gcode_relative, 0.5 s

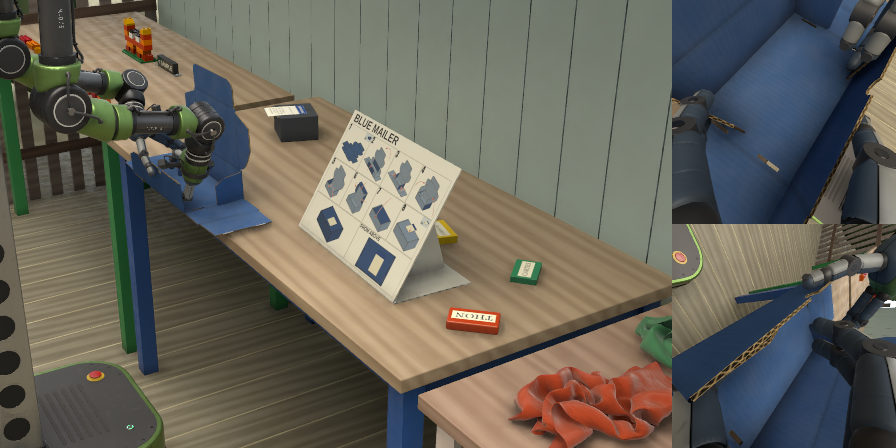R 358 -52 63, -1 82 -58, 16 57 80, 56, tips 0 -38 145, 12 36 147, -12 35 146. L 382 71 63, 38 -62 -69, -85 -53 1, 126, tips 0 76 145, 12 -75 147, -12 -80 144. Base. Camera -486 -2206 995, 47 78 -42, 86 -51 0

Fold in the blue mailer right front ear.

T1 G91 G1 X28.8 Y-73.0 Z-1.1 A1.4 B-1.2 C-0.5 S55.4
T2 G91 G1 X0.3 Y0.0 Z-0.1 A0.0 B0.0 C0.0 S121.4
